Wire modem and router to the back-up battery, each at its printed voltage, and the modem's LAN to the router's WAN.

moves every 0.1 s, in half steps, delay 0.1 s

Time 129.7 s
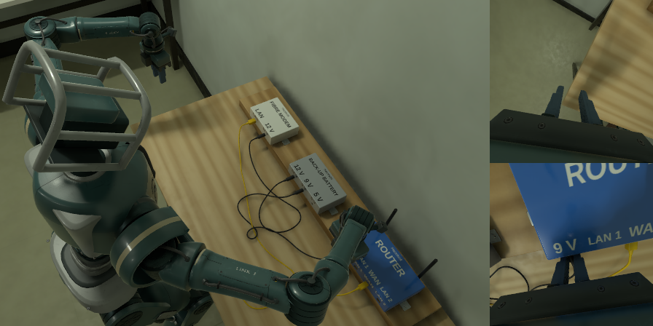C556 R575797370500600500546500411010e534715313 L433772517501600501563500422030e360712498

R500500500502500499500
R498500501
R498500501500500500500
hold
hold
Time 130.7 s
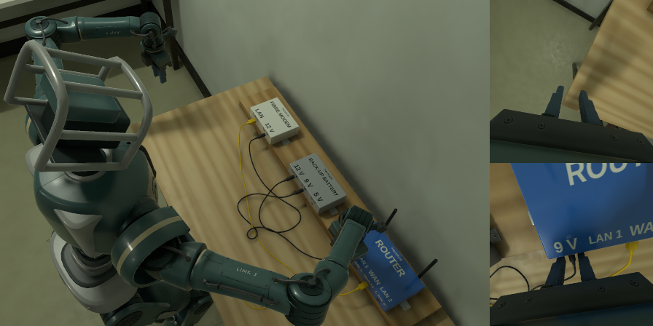C556 R575797370500600500546500411027e534715313 L434772517500600501563500422030e360712498

hold
R499486498500500500538
R497464497
R478444488e488476470
R451438475
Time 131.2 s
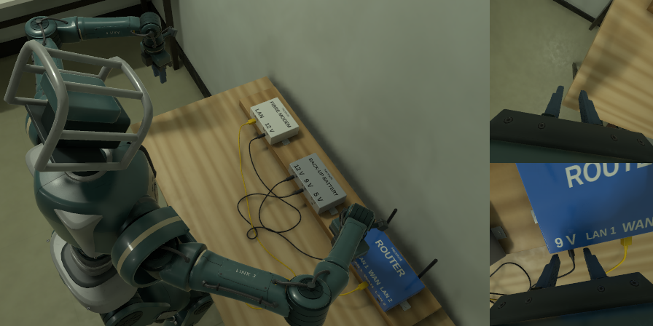C556 R573789368500600500546500411054e533712309 L434772517500600500563500422030e360712498

R434440466
R432446465
R440456468
R451464475
R464472480
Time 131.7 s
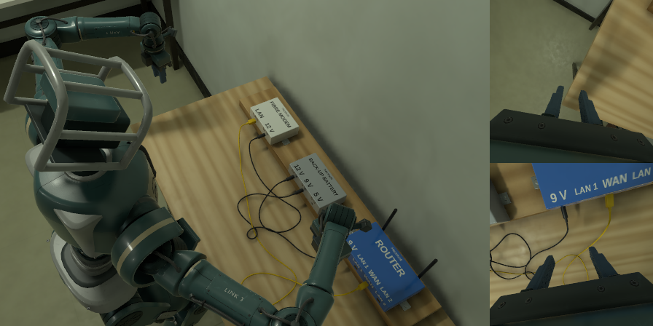C556 R557777361501600500546500411065e525711295 L434772517500600500563500422030e360712498

R475482486
R486490493
R495496498
hold
hold
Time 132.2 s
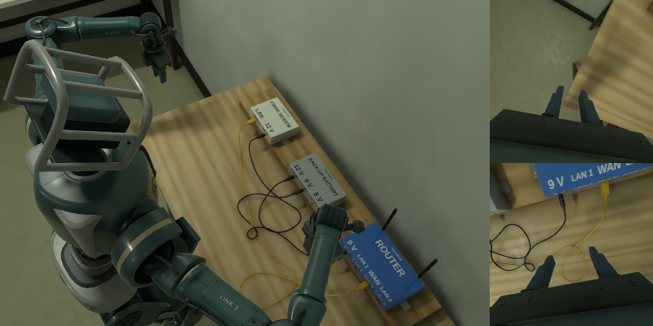C556 R552773358501600500546500411065e522712290 L434772517500600501563500422030e360712498

hold
hold
hold
hold
hold
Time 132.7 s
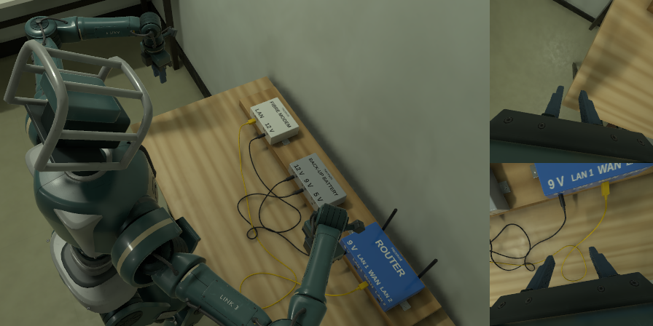C556 R552773358500600500546500411065e522712290 L434772517500600501563500422030e360712498

hold
hold
hold
hold
hold
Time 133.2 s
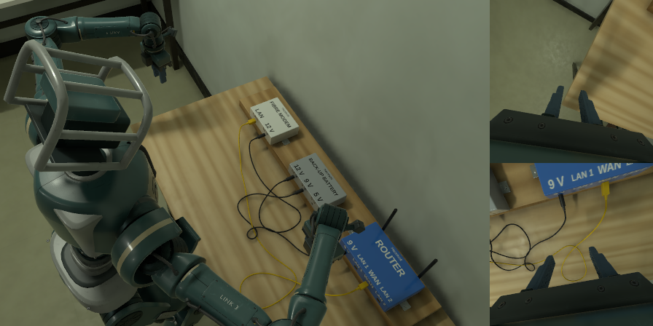C556 R552773358500600500546500411065e522712290 L434772517500600501563500422030e360712498

done
